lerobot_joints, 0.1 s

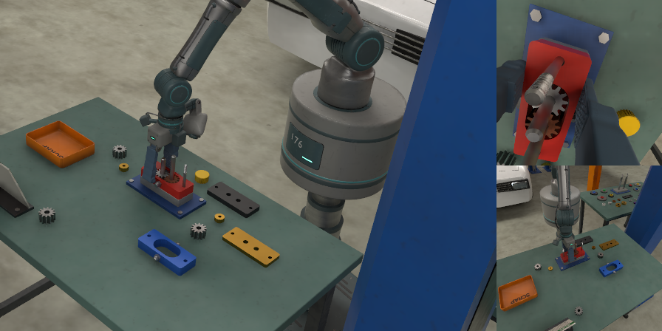R joints 9 47 102 0 31 -111, 578 -90 50, 0 0 -100, -98 -20 0, 56. Torso joints 244. Base. Camera 1520 1192 1170, -57 -60 -56, -77 63 12
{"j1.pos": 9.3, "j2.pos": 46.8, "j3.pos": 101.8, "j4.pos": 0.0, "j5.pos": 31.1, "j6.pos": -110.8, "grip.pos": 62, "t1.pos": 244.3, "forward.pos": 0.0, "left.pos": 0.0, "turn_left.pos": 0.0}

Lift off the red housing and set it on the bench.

{"j1.pos": 9.3, "j2.pos": 46.7, "j3.pos": 101.9, "j4.pos": 0.1, "j5.pos": 31.2, "j6.pos": -110.8, "grip.pos": 51, "t1.pos": 244.3, "forward.pos": 0.0, "left.pos": 0.0, "turn_left.pos": 0.0}
